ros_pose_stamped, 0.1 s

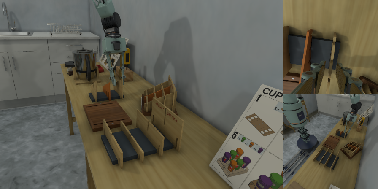R 857 135 86, 0 -35 -94, 100 1 0, 30. Base. Camera 533 -879 440, 39 84 -38, 91 -41 4
pose: {position: {x: 0.8569, y: 0.1347, z: 0.0857}, orientation: {x: 0.693, y: 0.699, z: -0.127, w: 0.127}}
gripper: {position: 0.0303}
base: {forward: 0.0000, left: 0.0000, turn_left: 0.000}

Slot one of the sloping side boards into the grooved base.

pose: {position: {x: 0.8569, y: 0.1347, z: 0.0767}, orientation: {x: 0.693, y: 0.699, z: -0.124, w: 0.127}}
